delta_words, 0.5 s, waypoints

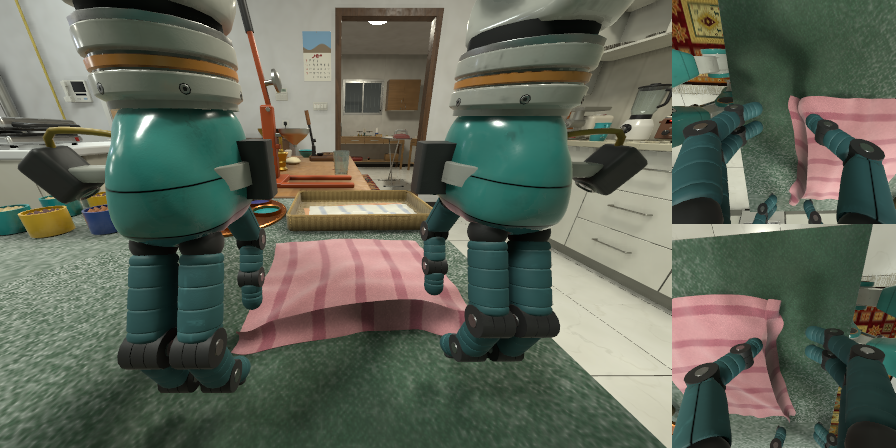R 97 137 153, 0 100 7, 1 7 -100, 46, tips 0 -32 146, 12 31 147, -12 31 147. L -76 136 133, 1 100 4, 0 -4 100, 47, tips 0 33 146, 12 -31 146, -12 -31 146. Base. Head 0 22. Camera 181, 0 38 93, 100 0 0

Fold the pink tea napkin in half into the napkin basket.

R right 6 up 21 away 22 tipnear 2 open 1t500499500i500501500m500500500 L right 3 up 18 away 30 tipnear 2 close 1t500501500i500499500m500500500 E501499
